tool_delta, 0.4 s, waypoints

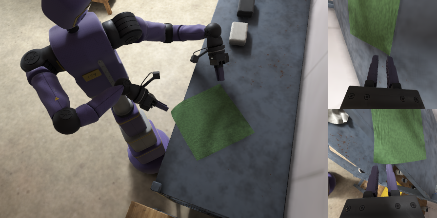R -81 771 368, 77 60 -22, 31 -65 -70, 15. L 145 760 481, 16 63 -76, -26 77 58, 15. Camera 2189, -10 90 42, 99 11 0

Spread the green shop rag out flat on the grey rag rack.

R496494486500500500500 L499506486500500500500
